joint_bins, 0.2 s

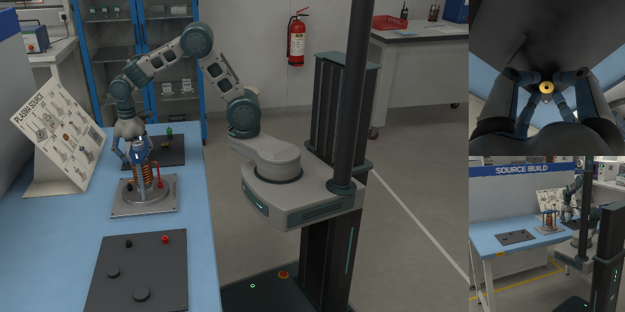R joints 74 -49 23 104 0 53 -96, 461 -317 905, 0 0 -100, 31 95 0, 38, tips 0 -29 157, 29 0 157, 0 29 157, -29 0 158. Torso joints 568. Base. Camera 601 934 1552, -34 -81 -47, -92 40 -3

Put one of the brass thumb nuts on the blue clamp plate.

128 128 128 128 128 128 128 47 128 129 128 128 128 128 128 128 128 128 128 128 128 128 128 128
